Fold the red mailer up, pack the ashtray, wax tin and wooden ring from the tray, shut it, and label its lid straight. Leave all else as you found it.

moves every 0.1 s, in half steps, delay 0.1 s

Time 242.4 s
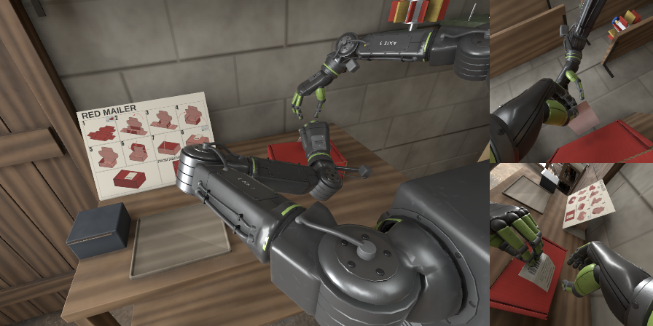C535 R546589434500600499400500502034t515522624i521571625m504572625r487572622l473574609e622537383 L547594413510540591503591459000t515459624i521448625m503449625r487453622l472451610e473571342

hold
hold
hold
hold
hold
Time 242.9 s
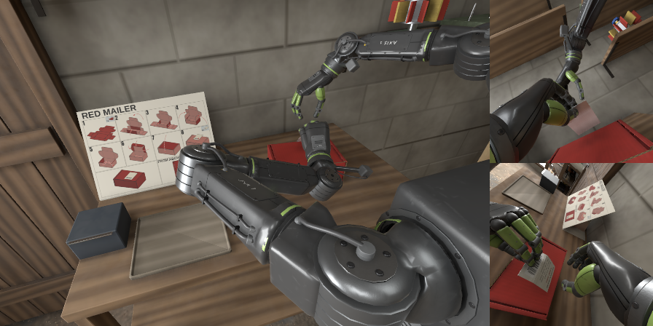C535 R546589434500600499400500502034t515522624i521571625m504572625r487572622l473574609e622537383 L547593412510540591503591459000t515459624i521448625m503449625r487453622l472451610e473571341

hold
R501506496 L499504504499500504500
R502514494 L499512512498502506500
R502520492e511512507 L499516518500504508500t499492498i499506498
R502518494e512518508 L500518515500506508500
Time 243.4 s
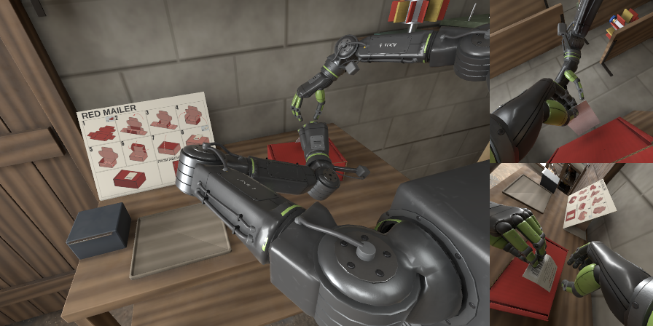C535 R546592433500600499400500502034t515522624i521571625m504572625r487572622l473574609e623538383 L546596415510541591499591459000t515460624i521448625m503449625r487453622l472451610e473571342

R502518494e507514506 L501520502
R502518492 L501522488
R502516492 L501524480
R502518492 L502524478
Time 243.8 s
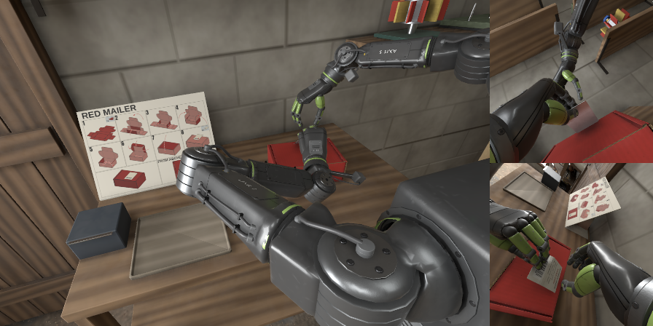C535 R546596432500600500400500502034t515522624i521571625m504572625r487572622l473574609e625540384 L547601414511541590496591459000t515460625i520448625m503449625r487453622l472451610e473574341

R502518494 L501524480
R501518496 L502522484498500499500
R500518494 L502516492488500499500
R500518492502500501500 L500508500475500499500
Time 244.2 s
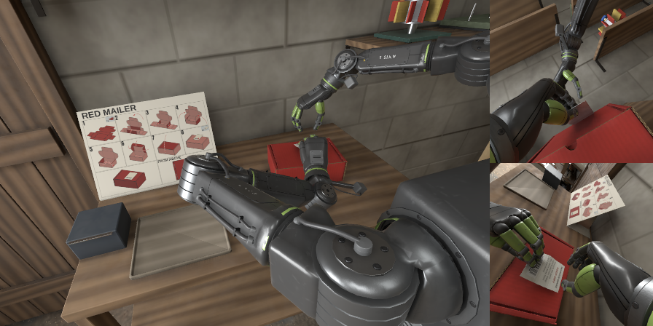C535 R546601431500600499400500502034t515522624i521571625m504572625r487572622l473574609e626541385 L547606411511545589497589455000t515460625i520448625m503449625r487453622l472451610e473577341

R502516492 L499504502469500498500
R502518492 L501504502469500498500
R502516494 L501504502471500498500e490496491
R501516496 L506500502480500499500e482562474
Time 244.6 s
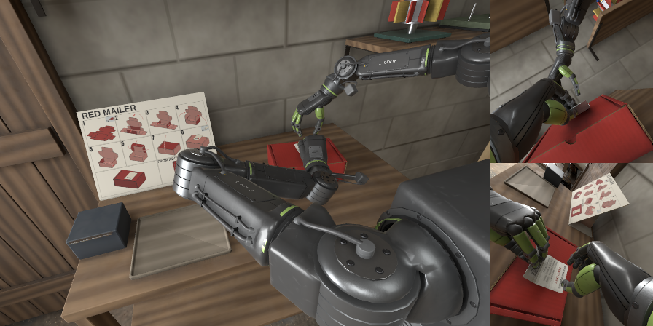C535 R546605430500600500400500502034t515522624i521571625m504572625r487572622l473574609e627542385 L547608412512563577498578437000t515460625i520448625m503449625r487453622l472451610e471573340

R501510496 L502500499490500499500e483598464
L496500499
hold
hold
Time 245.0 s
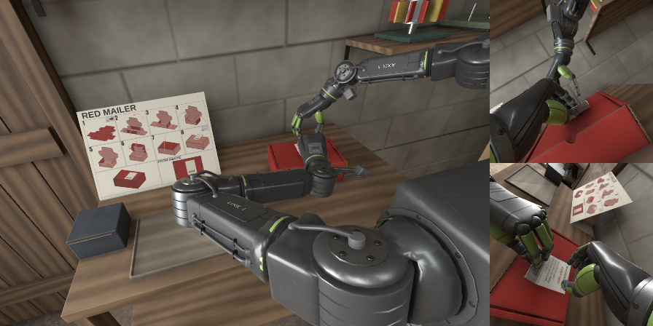C535 R546607430500600500400500502034t515522624i521571625m504572625r487572622l473574609e627543385 L547609412512566574498574433000t515460625i520448625m503449625r487453622l472451610e469585335

hold
hold
hold
hold
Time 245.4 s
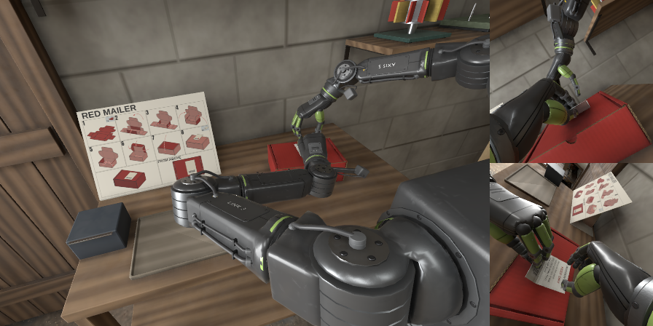C535 R546607430500600500400500502034t515522624i521571625m504572625r487572622l473574609e627543385 L547609412512566574498575433000t515460625i520448625m503449625r487453622l472451610e468585335

R499498498 Li500506497m501503499
hold
hold
hold
R504510499
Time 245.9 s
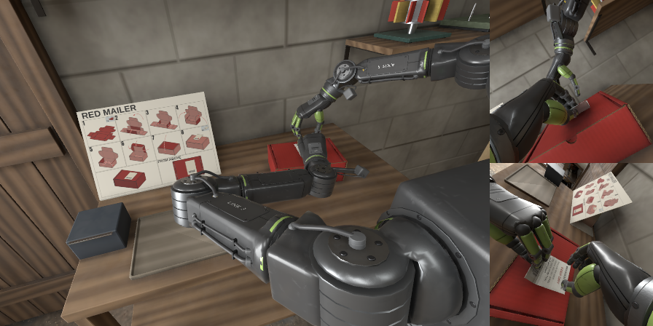C535 R546607430500600500400500502034t515522624i521571625m504572625r487572622l473574609e627543385 L547609412512566574498575433000t515460625i521448625m504449625r487453622l472451610e468585335

R504520499
R504524499 Le501506498
R502522499
R501518498 L501498498500502500500
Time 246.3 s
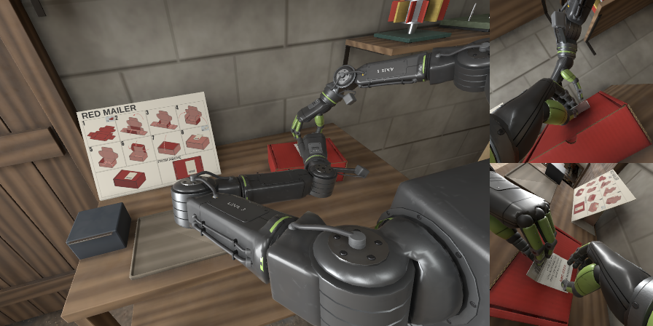C535 R546612430500600500400500502034t515522624i521571625m504572625r487572622l473574609e627545386 L547609412512566574498575433000t515460625i521448625m504449625r487453622l472451610e468586335

R501512498 L500496500t500491497
R501510498
R501508498
L501498498
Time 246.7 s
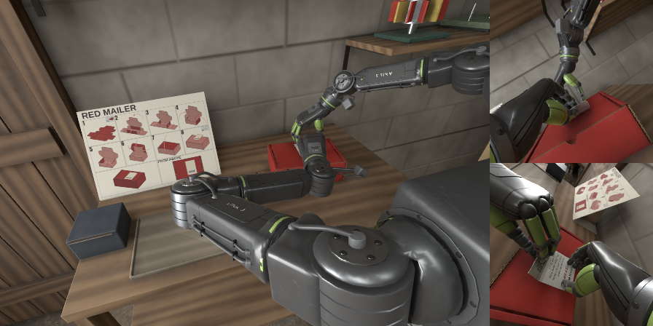C535 R546614430500600500400500502034t515522624i521571625m504572625r487572622l473574609e627547387 L547609412513566574498575433000t515459625i521448625m504449625r487453622l472451610e468586334

hold
hold
R502492499
R504484499
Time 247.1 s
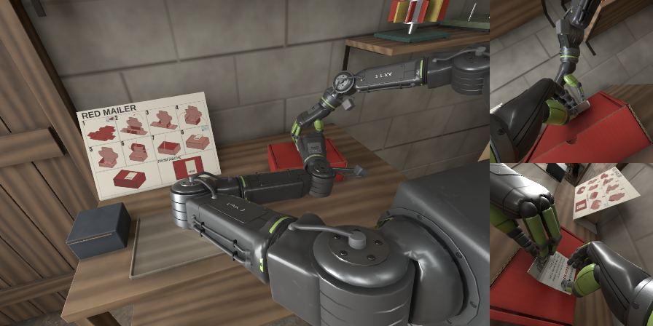C535 R546614430500600500400500502034t515522624i521571625m504572625r487572622l473574609e627547386 L547609412513566574498575433000t515459625i521448625m504449626r487453622l472451610e468586334

R502480499
R501482496
L501498498499500502500
L499498498499502502500e497506495
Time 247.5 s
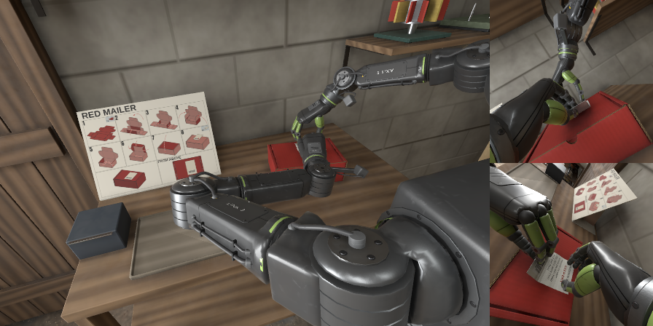C535 R546611430500600500400500502034t515522624i521571625m504572625r487572622l473574609e627545386 L547609412512567574497574433000t515459625i521448625m504449626r487453622l472451610e468586334

R502504499 L499498498499504502500e494512490
R502508499 Le496512491
R501510498
R501510498
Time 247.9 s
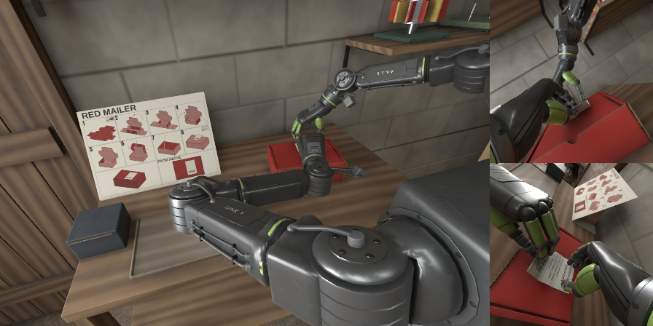C535 R547613430500600500400500502034t515522624i521571625m504572625r487572622l473574609e627546386 L546609412513567573495574433000t515459625i521448625m504449626r487453622l472451610e467587333

R501510498
R501506498
R501504498
hold
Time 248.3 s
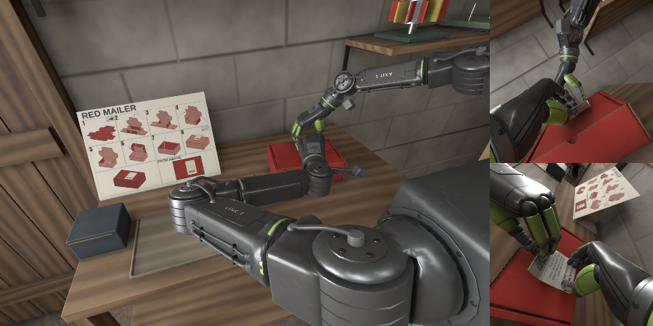C535 R546614430500600500400500502034t515522624i521571625m504572625r487572622l473574609e627547387 L546609412513567573495574433000t515459625i521448625m504449626r487453622l472451610e467588333

hold
R501508498
R501514498
R503518497t500501500
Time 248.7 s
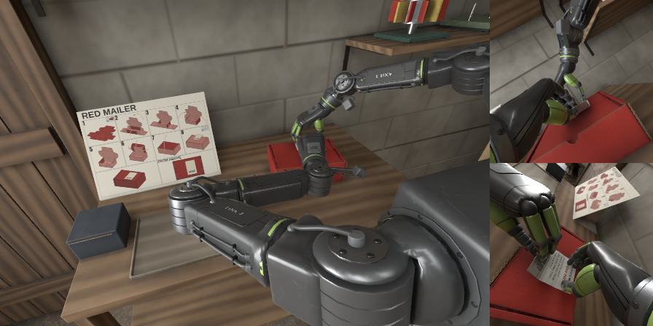C535 R546615430500600500400500502035t515521624i521571625m504571625r487572622l473574609e627547387 L546609412513567573495574433000t515459625i521448625m504449626r487453622l472451610e467588333

R503522497
hold
hold
Rt501502500
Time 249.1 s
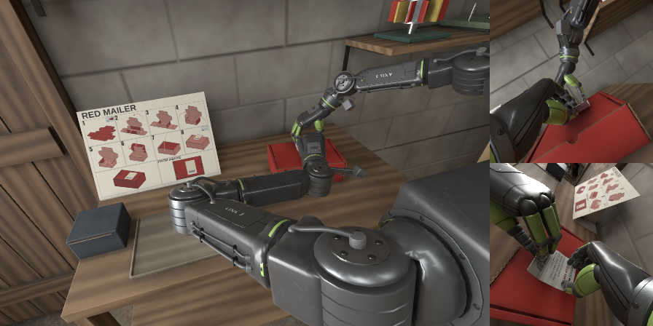C535 R546615430500600501400500502035t515521624i521571625m504571625r487572622l473574609e626547387 L546609412513567573495574433000t515459625i521448625m504449626r487453622l472451610e467588333

R502520499m501500501
R503508497
R502496494 Lt501491497
R501486488
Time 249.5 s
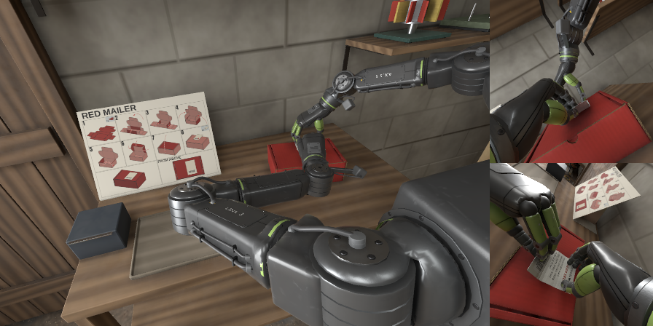C535 R546614430500600500400500502033t515523624i521571625m504571625r487572622l473574609e627547387 L546609412513567573495574433000t515459625i521448625m504449626r487453622l472451610e467588333

R504480478
R506486464t500499500
R505498458m499500499
R502512471 L501498498
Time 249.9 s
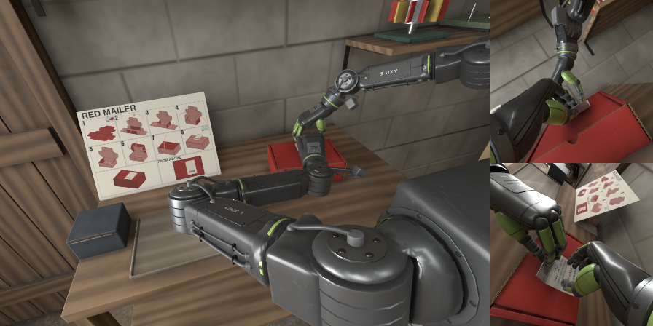C535 R547613424500600500400500502034t515523624i521571625m504571626r487572622l473574609e630542385 L546609412513567573495574433000t515459625i521448625m504449626r487453622l472451610e467587333

R501520490
R501524498
R502524499t499500500 Li500505499r500501499
L501494496502502501500
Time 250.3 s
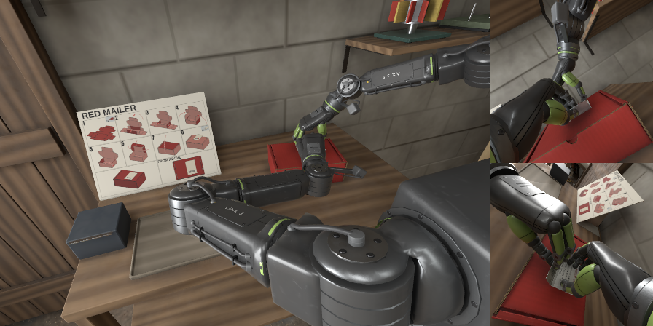C535 R547615423500600500400500502034t516522624i521571625m504571625r487572622l473574609e630543385 L546609412513567573495574433000t515461625i521448625m504449625r487452622l472451610e467588333

Ri500501500 Lt501489496i500504499m500501499r501504498
Rt498501501
hold
Rt499503500i500499500
Rt499507499i500496500m500498500
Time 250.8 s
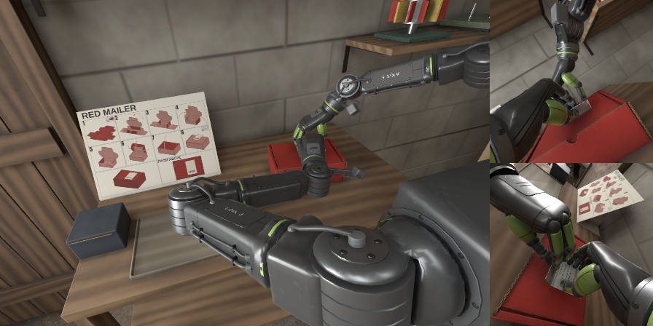C535 R547615423500600500400500502034t516522624i521571625m504571625r487572622l473574609e630543385 L546609412513567573495574433000t515461625i521448625m504449625r487452622l472451610e467588333

R502520499499500502500t499508498i500496499 L500498500500500500500
hold
L501498498
hold
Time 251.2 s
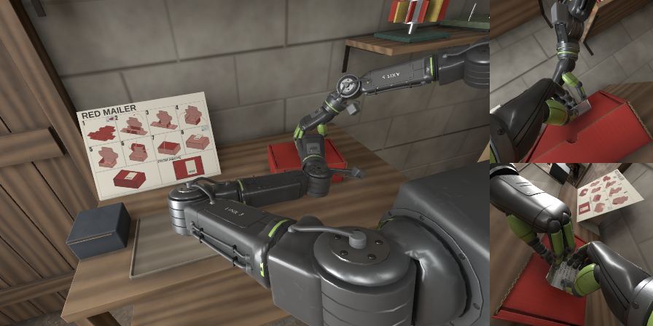C535 R547615423500600500400500503031t516523624i521568624m504570625r487572622l473574609e630543386 L546609412513567573494574433000t515460625i521448625m504449625r487452622l472451610e467588332

L500500500
hold
hold
hold
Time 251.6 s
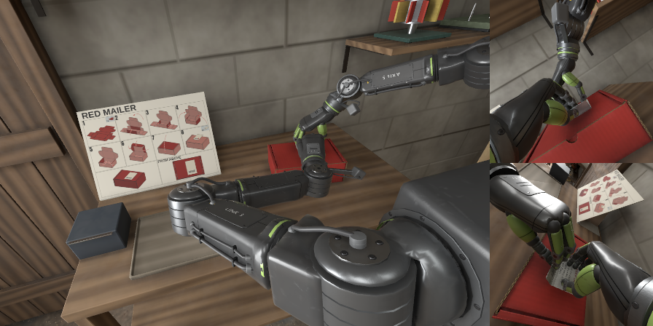C535 R547615423500600500400500503030t516524623i521567624m504570624r487572622l473574609e630543386 L546610412513567573494574433000t515460624i521448625m504449625r487452622l472451610e467588332

Lt500490497m500501500r501505498
Rt499505500 Lt500495499i500502499r501502499
Rt499504500i500501500 Lt500501500i500499500m500499500r500499500
Rt499503500 Lt500502500i500497500m500497500r500497500l500497500
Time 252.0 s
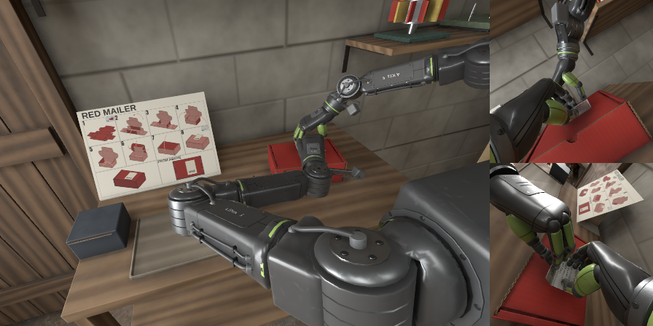C535 R547615423500600500400500503030t516524624i521567624m504570625r487572622l473574609e630543386 L546610412513567573494574433000t515461625i521448625m504449625r487451622l472451610e467588332

Lt500504500i500495500m500495500r500497499l499495500
Rt499502500m500501500 Lt500509500i500491500m500490500r500487500l500487500
Ri500501500 Lt500510499r500489500
Lt499509499
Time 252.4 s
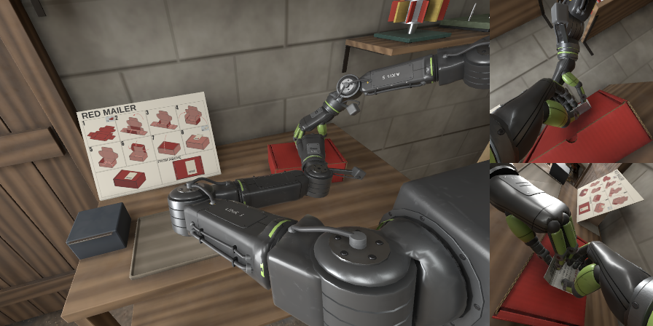C535 R547615423500600500400500503030t516524624i521568624m504570624r487572622l473574609e630543386 L546610412513567573495574433013t516468625i521440625m504440625r487441622l472441610e467588332

Rt499503500i500500501m500500501 Lr501496500l500495500
Rt499505499i500499500 L499494496
Rt499507499i500498500m500499500 L501488490
R501520496t499506499 L503486482t499499500
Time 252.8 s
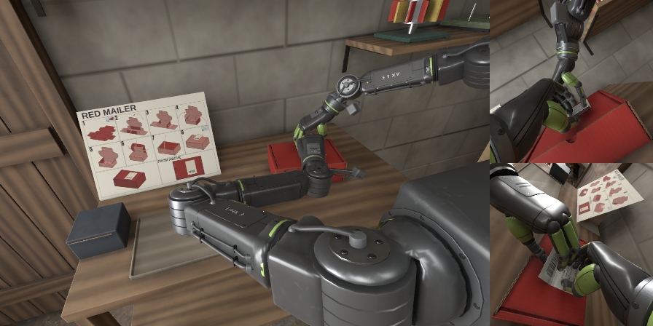C535 R547615423500600500400500503029t516524623i521568625m504569624r487572622l473574609e630543386 L546609412513567573495574433020t515473624i521438625m504438625r488437622l472436610e467588333

Rt499503500i499500500m500501500 L503490476t499498500
Rt498499501i500501501 L502492469t500496500
Ri500502501m500502501 L504492464
Rt497496501i500503501 L505492468t501495499
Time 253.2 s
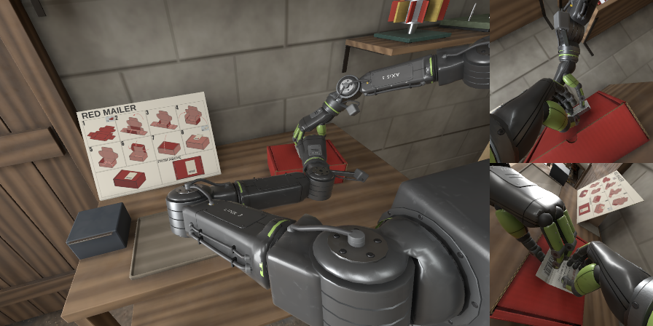C535 R546615422499600500400499502024t519529623i521567625m504569624r487572622l473574609e630543386 L546609407513567573495574433019t513472625i521438625m504438625r488437622l472436610e466588331

L505492481500500500500t502495499
hold
Rt497495501 Lt503496499
Ri500503501m500502501 Lt503498499i500499500m500498500r500499500l500498500
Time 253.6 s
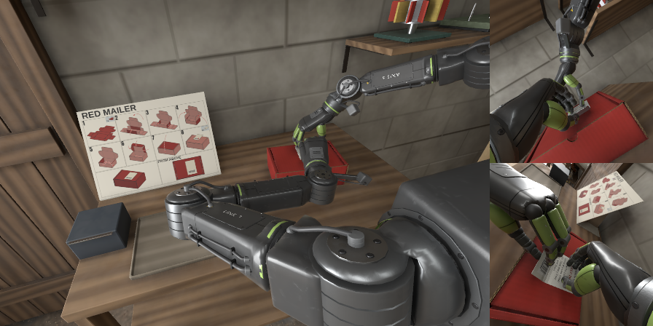C535 R546615422499600500400499503025t518528623i521567625m504569624r487572622l473574609e631543386 L546609405512567574495574433017t513470625i521438625m504438625r488437622l472436610e466589331

L497492489509506498500t504498499
L489490480523512498500t503499499
L480492476530516498500t500502500i500497500m500498500r500497500l500498500
L477494477532520498500t499503501r500498500
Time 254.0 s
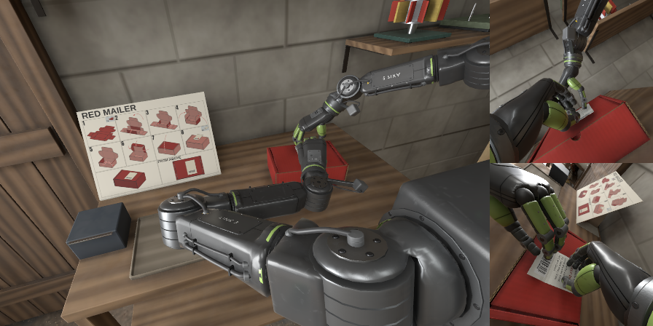C535 R546615423498600500400498503025t518529623i521567625m504570624r487572622l473574609e631543386 L544607402519556581491583445017t516469624i521437625m504436625r488436622l472434610e462591324

L472492480530522498500t499506501i500496500m500496500r500496500l500496500
L467488483525526499500t499503500i500499500m500498500r500499500l500498500
R505512489t497494502i500504501 L460486489518532501500t500506500i500495500m500495500r500495500l500495500
R502500471499496496500t497493502i500505501m500503501r500501500l500501500 L452486495508536502500t500501500i500499500m500499500r500499500l500499500
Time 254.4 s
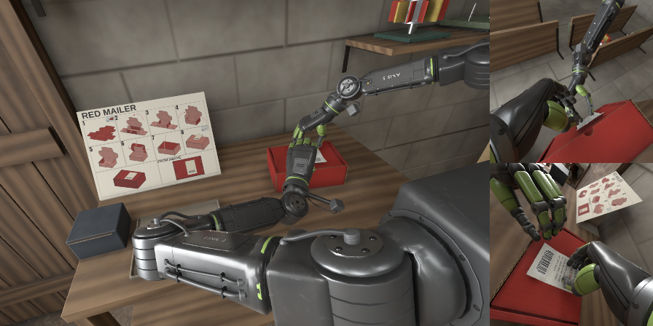C535 R546615422499600500400499503026t517528623i521568625m504570625r487572622l473574609e631543385 L538604399535540585483592464026t515474624i521433625m504433625r488432622l472430610e454591310

R500490463t498492502i500506501m500504501r500502500l500502500 L449482498499536504500t500506500i500494500m500494500r500494500l500494500
R502484469500498500500i500504500r500503500l500502500 L451480497495534505500e477452463
R505480474t500497500 L451480497492530506500t500507500i500492500m500493500r500492500l500493500e483442479
R507490467l500501500 L448480500492528508500t500505500m500495500e487434488
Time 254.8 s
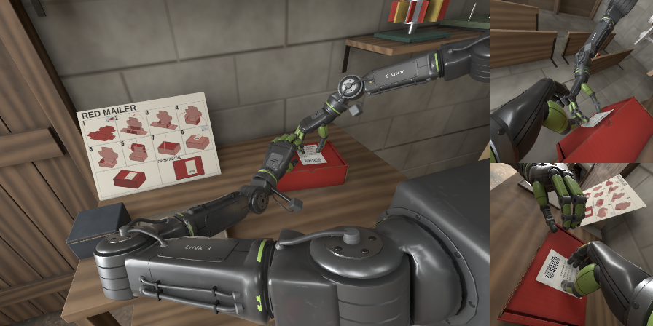C535 R546613416500600500400500501038t515521625i521574626m504574626r487574622l473576609e633538384 L527600398553544573471590468038t515479624i522427625m504427625r488426622l472424610e448580301

R505502466 L446478502489524509500t500507500i499494500m500494500r500494500l501494500
R504516478 L446478500487520511500t500505500
R502522492 L447478498487518511500t500507500i500494500m500494500r500494500l500494499
R502522499 L448480500488516513500
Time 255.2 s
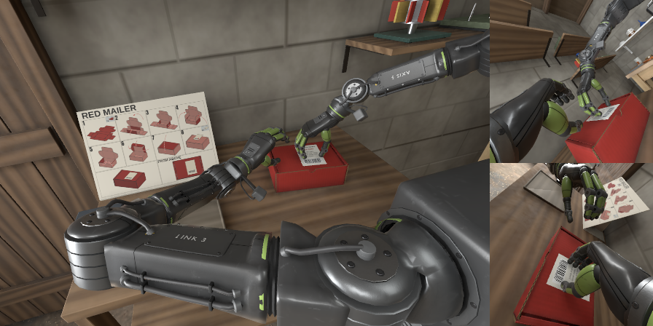C535 R547615411499600500400499501039t515519625i521574626m504574625r487575622l473576609e633537383 L515596398560553560459585466051t515486624i521420625m504420625r488420622l473418610e447567299

R502520499 L450480501488512513500t500506500i500493500m500494500r500493500l500494500
L450480501488510513500i500496500
R504516499 L449480503488512513500t500506500i500494500m500494500r500494500
R504504499t500502500m500501500 L449478505488512513500l500497499e505472505
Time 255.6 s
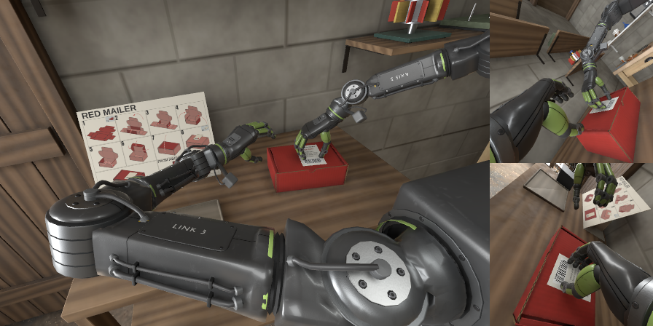C535 R546615411500600500400500501040t515519624i521574626m504573625r487575622l473576609e633537383 L503593397559564550448577464063t515492624i521414625m504414625r488413622l472411609e447558298

R505492495 L456482502489510511500e503482503
R505484489 L475488499e501494502
R506480479 L497492497497502503500m500499500e501496498
R507488467
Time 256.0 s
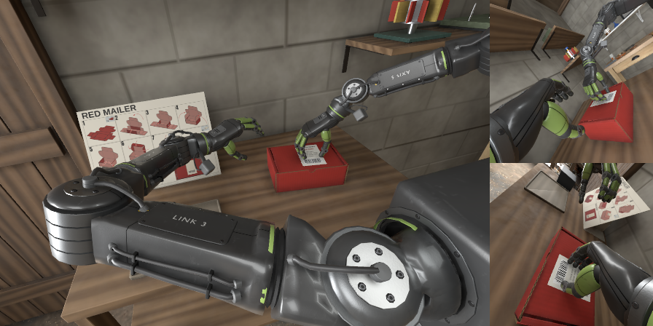C535 R547613409500600500400500501039t515520624i521574626m504574625r487575622l473576609e634535382 L497591398557569544442572462069t515495624i521411625m504411625r488410622l472410609e448556299

R506500464t500499500
R504516478
R502522494
R502522499
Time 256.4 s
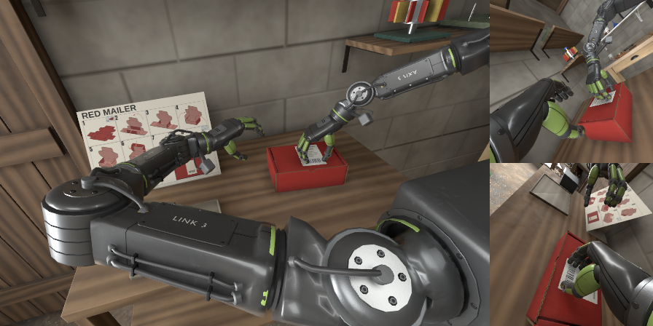C535 R547615405499600500400499501040t515519624i521574626m504574625r487575622l473576609e634533382 L497590398557570544442572462070t515496624i521411625m504411625r488410622l472410609e448556299

R502518499t500501500
R504520499
R504516499t499500500i500501500m500501500r500501500l500501500
R504504499m500502500
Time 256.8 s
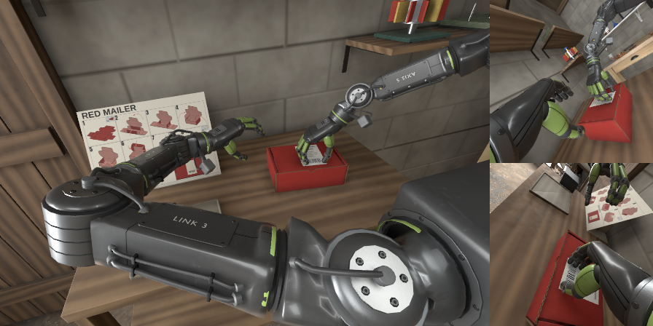C535 R547615405500600500400500501040t515518624i521574625m504574625r487575622l473576609e634533382 L497590397557569544442572462070t515496624i521411625m504411625r488410622l472410609e448556299

R504486499t499499501i500503500m500504501r500502500l500503500
R505460497t499498501i500504500m500504501 L502498499
R509438496t500497500m500503500r500503500l500503500
R521436500501500504500
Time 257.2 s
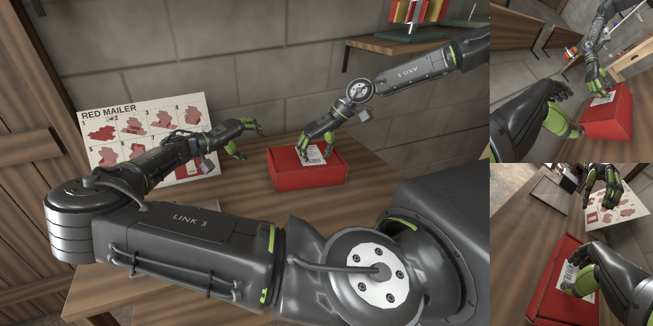C535 R548608405500600500400500501046t515517625i521578625m504578626r487577622l473579609e636530380 L497591398557570543442572462070t515496624i521411625m504411625r488410622l472410609e448556299

R540446505500502506500t500497500i500502500m500502500r500503500l500503500
R565458512501506511500t500498500
R585464515501508513500t500497500i500503500m500503500r500503500l500503500
R599464517500508515500m500502500
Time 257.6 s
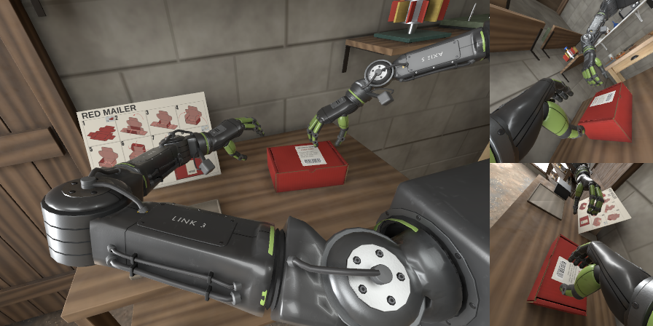C535 R560599407492600501400492505051t515514625i521580625m504580626r487580622l473583609e651528376 L497591398557569544442572462070t515496624i521411625m504411625r488410622l472410609e448556299

R602464515502508517500t500497500i500503500m500503500r500503500l500503500
R602464515502508517500
R602464515500508515500t500497500i500503500m500503500r500503500l500503500e600544459
R599466517500508515500e592558459
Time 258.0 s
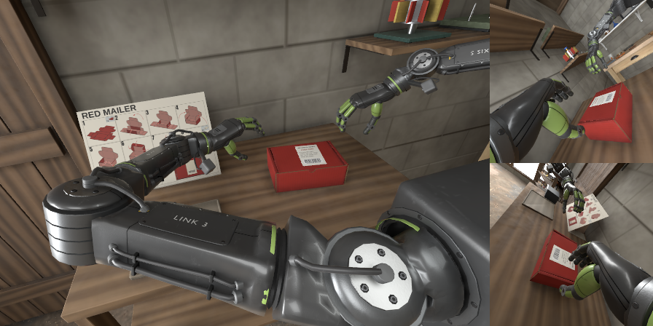C535 R581591411480598503403480511057t514511625i521583625m504583625r487583622l473586609e675535367 L497590398557569544442572462070t515496624i521411625m504411625r488410622l472410609e448556299

R589470516501508513500
R552482508500504506500
hold
hold
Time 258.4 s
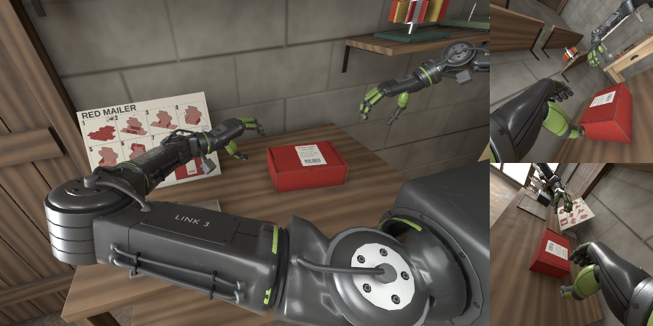C535 R593587413474596504405474514059t514510625i521584625m504584625r487584622l473587609e685542361 L497590398557570544442572462070t515496624i521411625m504411625r488410622l472410609e448556299

hold
hold
hold
L503496497
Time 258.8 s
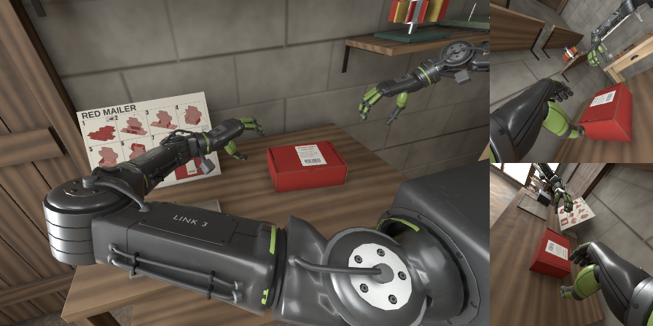C535 R592587413475597504404474514059t514510625i521584625m504584625r487584622l473587609e685542362 L497591398557570544442572462070t515496624i521411625m504411625r488410622l472410609e448556299

hold
hold
hold
hold
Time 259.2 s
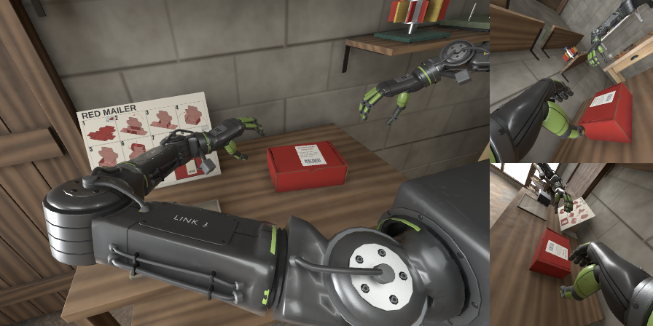C535 R592587413475597504404474514059t514510625i521584625m504584625r487584622l473587609e685542362 L497590398557570544442572462070t515496624i521411625m504411625r488410622l472410609e448556299

hold
hold
hold
hold
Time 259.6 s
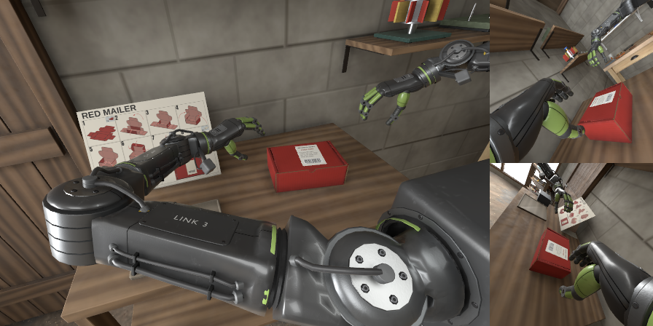C535 R592587413475597504404474514059t514510625i521584625m504584625r487584622l473587609e685542362 L497590398557570544442572462070t515496624i521411625m504411625r488410622l472410609e448556299

done
